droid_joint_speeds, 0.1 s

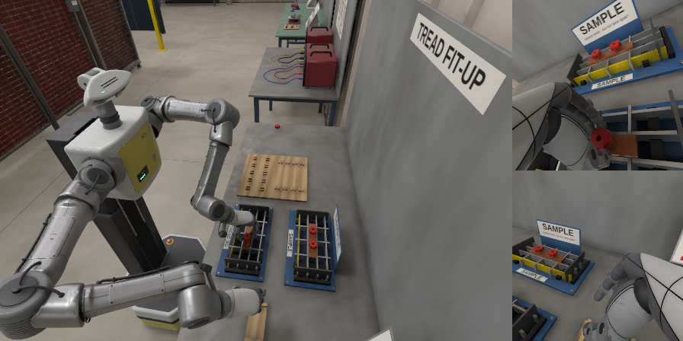R joints 51 90 -59 108 105 -33 26, 628 -401 151, -5 50 -87, 99 11 0, 21, tips 14 25 134, 17 77 136, 7 47 80, -11 43 71. L joints 109 5 -111 98 77 -77 150, 564 -143 60, 0 0 -100, -85 -53 0, 26, tips 15 -28 134, 26 -71 136, 7 -71 136, -11 -44 71. Torso joints 748. Base. Camera 730 -753 959, -14 74 -66, 99 17 -3

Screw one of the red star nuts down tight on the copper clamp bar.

[0.01, 0.00, 0.00, 0.00, 0.00, -0.01, 0.00, 0.79, 0.000, 0.000, 0.000, 0.000, 0.000, 0.000, 0.000, 0.000, 0.000, 0.000, 0.000, 0.000, 0.10, 0.42, -0.43, 0.63, -1.27, 0.99, -0.88, 0.90, 0.002, -0.011, -0.001, 0.000, 0.000, 0.000, 0.000, 0.000, 0.000, 0.000, 0.000, 0.000, -0.005, 0.000, 0.000, 0.00]
